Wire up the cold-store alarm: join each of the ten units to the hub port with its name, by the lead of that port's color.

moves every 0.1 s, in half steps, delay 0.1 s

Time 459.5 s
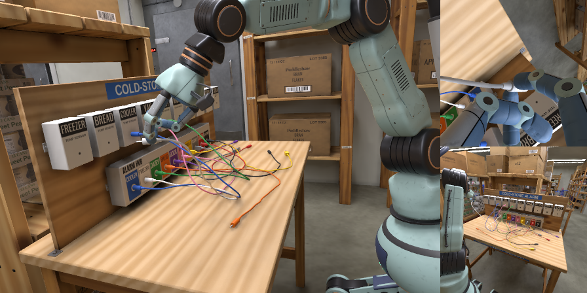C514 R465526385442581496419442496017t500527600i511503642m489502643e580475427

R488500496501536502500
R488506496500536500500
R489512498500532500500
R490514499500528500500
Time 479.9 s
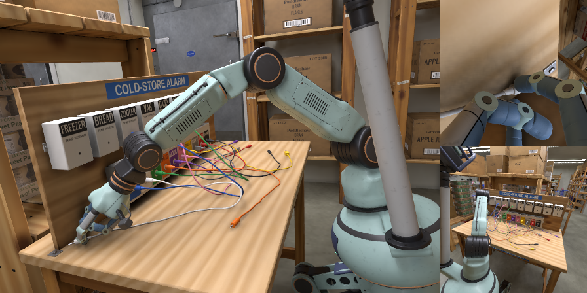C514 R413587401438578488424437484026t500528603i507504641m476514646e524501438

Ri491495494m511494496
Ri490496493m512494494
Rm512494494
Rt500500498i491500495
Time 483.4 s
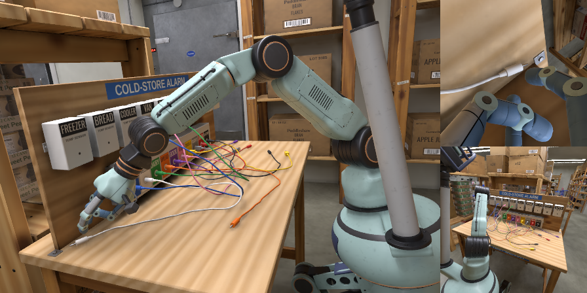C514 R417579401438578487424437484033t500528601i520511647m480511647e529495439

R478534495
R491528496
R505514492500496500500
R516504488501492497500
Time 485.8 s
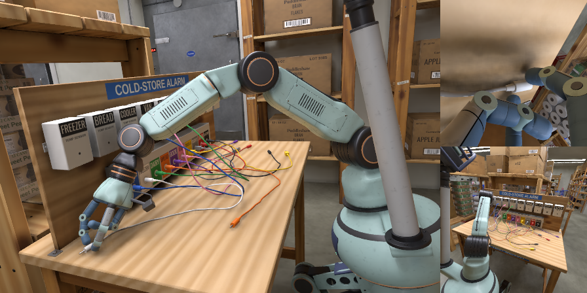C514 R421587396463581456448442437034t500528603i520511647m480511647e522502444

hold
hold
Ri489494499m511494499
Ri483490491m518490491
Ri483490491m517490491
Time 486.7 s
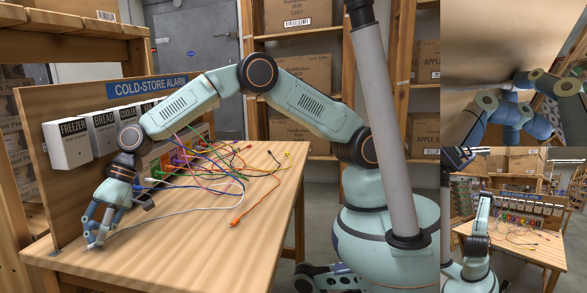C514 R420587396463581455449442437018t500528603i511502643m489501642e522503444

hold
Rt500500499
Rt500500498
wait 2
R516494499500506500500
R533484500500512500500
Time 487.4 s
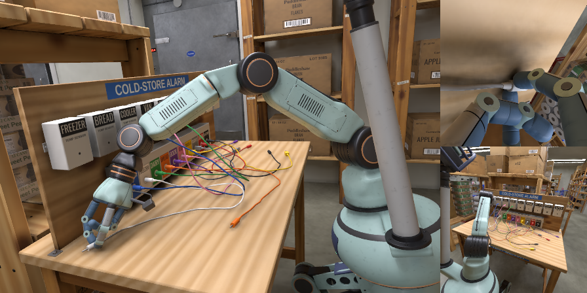C514 R420587396463581455449442437018t500528601i511502643m489501642e522503444

R542468499500520500500
R547458499500528500500
R545452500500530500500
R539448502501528497500
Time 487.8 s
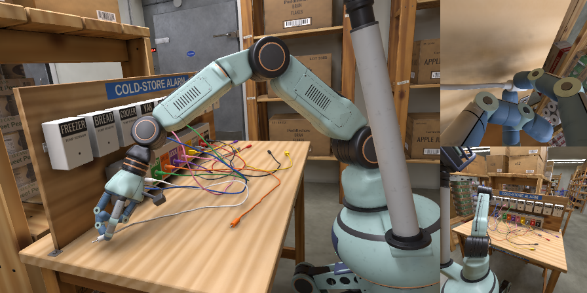C514 R429581396457581461440442445017t500528601i511502643m490501642e531493444

R531448504501526497500
R525448503500526500500
R524444504500526500500
R524440504502526499500
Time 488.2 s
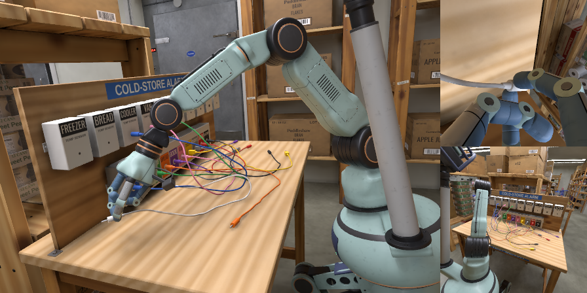C514 R436570397450581470430442459018t500528601i511502643m490501642e541484445

R518436505502530499500
R516428507499532498500
R514424508499534498500
R511422510500536500500
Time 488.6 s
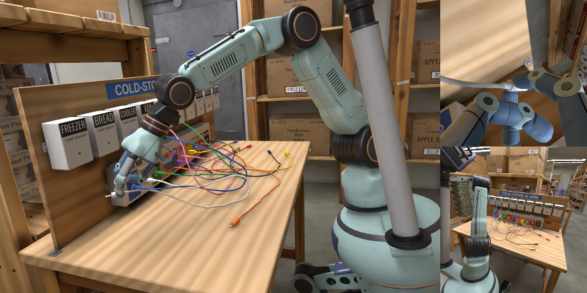C514 R440556398445582482422442474018t500528601i511502643m490501642e549478446

R505428508502536499500
R501430509502536499500
R496438509500536500500
R492446510500536500500
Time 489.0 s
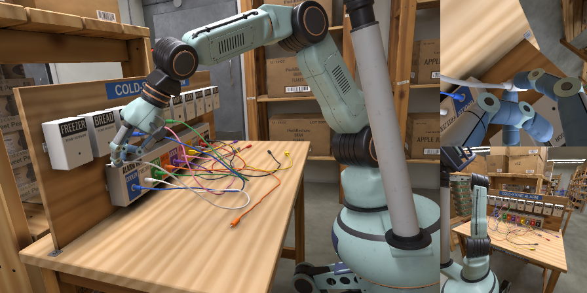C514 R442539401443582497418443496017t500528601i511502643m490501642e553476445

R488456507500536500500
R484466508502534499500
R484480508502532499500
R483490506500528500500
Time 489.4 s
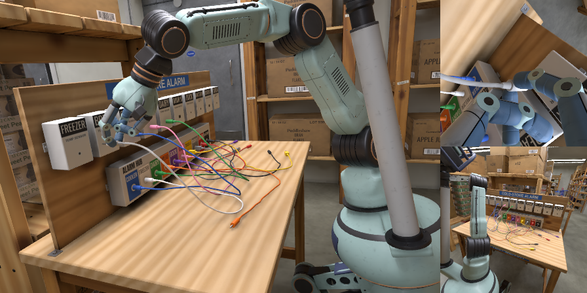C514 R440529404445582512420443518018t500528601i511502643m490501642e549479440

R484498505500520500500
R489500505500514500500
R494502502501508502500
hold
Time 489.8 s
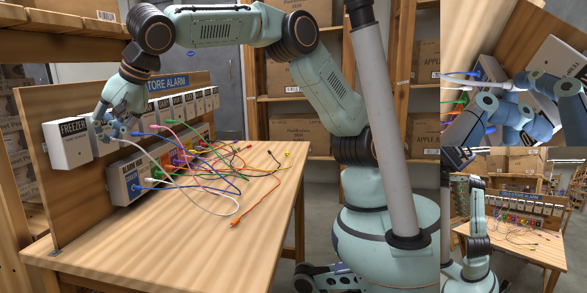C514 R436528405448583521423444531017t500528601i511502643m490501642e544483436

hold
hold
R492508495
R482516490499498498500
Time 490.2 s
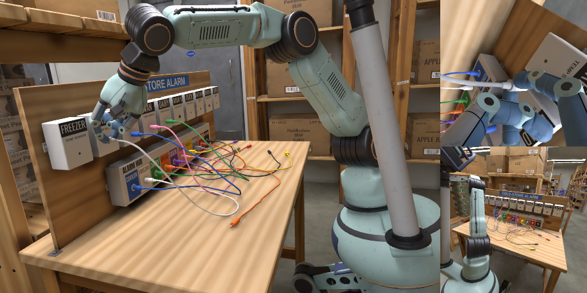C514 R436528405447582522424443531017t500528601i511502643m490501642e544483436

R473524487
R470526486
R472522489499498498500
R475514494
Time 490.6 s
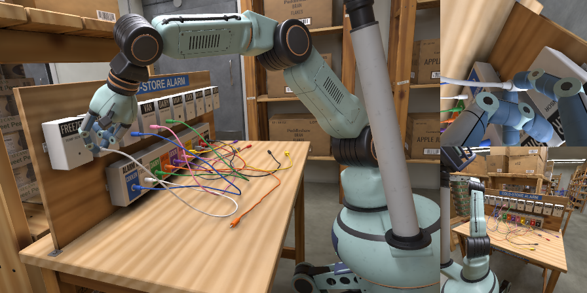C514 R430533402448583521423444531018t500528601i511502643m490501642e539488433

R481506500
R487502501
R488500503
R489500505
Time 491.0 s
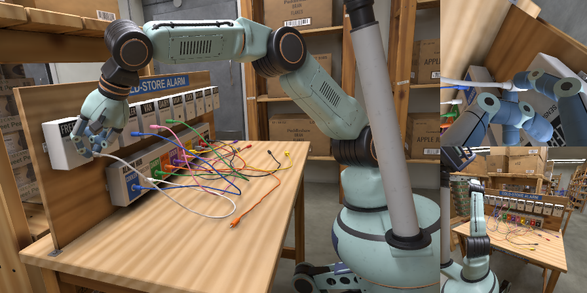C514 R426535402448583520423445531017t500528601i511502643m490501642e535491431

R489500505
R490500504
hold
R497500502
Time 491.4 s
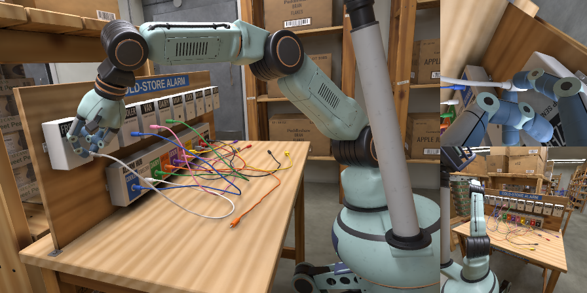C514 R425535403448583520423445531017t500528601i511501642m490500642e533493430

hold
hold
R495500503
R492500505
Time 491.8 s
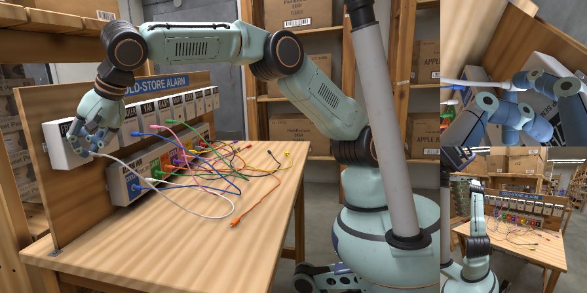C514 R424534403448583520423445531017t500528601i511501642m490500642e533493430

R490500504
R492500503
hold
hold
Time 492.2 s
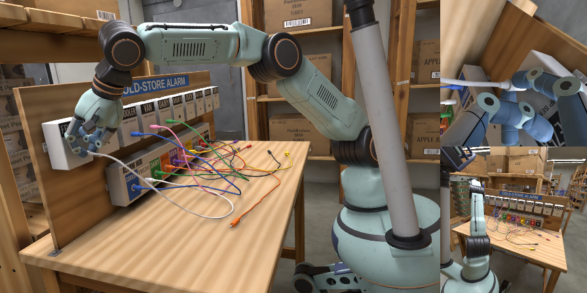C514 R423534403448583520423445531017t500528601i511500642m490499641e532494430

hold
R500502500
hold
R498500501
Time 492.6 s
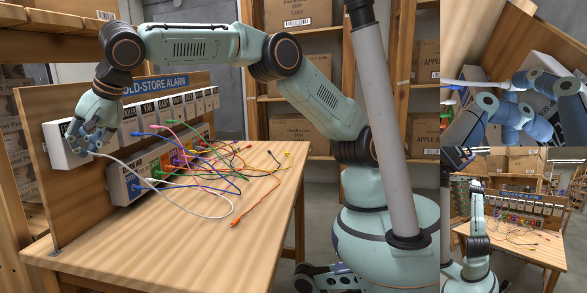C514 R423535403448583520423445531017t500528601i511500642m490499641e532494430

hold
hold
hold
Rt500500499i496502497m502502498
Ri508505499m492505499
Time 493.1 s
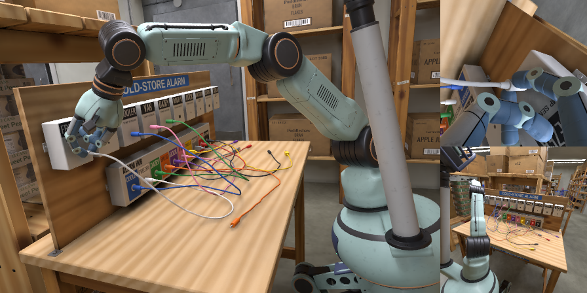C514 R423534403448583520423445531017t500528601i511500642m490499641e532494430

hold
Rt500500501i508504498m492505498
Rt500500502i509507502m490508503
Rt500500502i504506504m495507505
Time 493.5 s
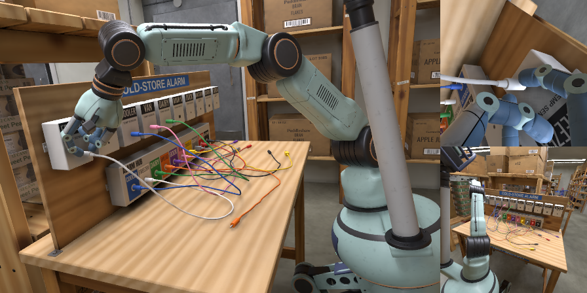C514 R423534403448583520423445531028t500528600i518504640m482504640e532494430

Rt500500502i500505504m500504504
Ri497502503m502502503
Ri498501503m502501503
Rm501501502
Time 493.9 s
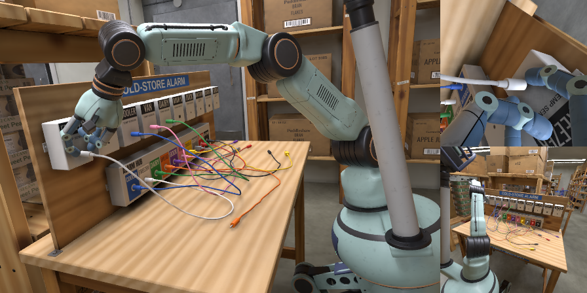C514 R423534403448583520423445531033t500528602i520510645m480510645e532494430

hold
hold
R521506492502498503500
R538512485503494505500
R531506490500496504500t500500499
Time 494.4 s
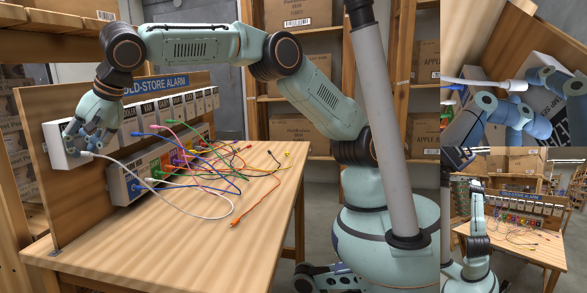C514 R425535403448583521423444530033t500528603i520511647m480511646e534492431

R510504496
hold
Rt500500501
Rt500500501i497499501m503499501
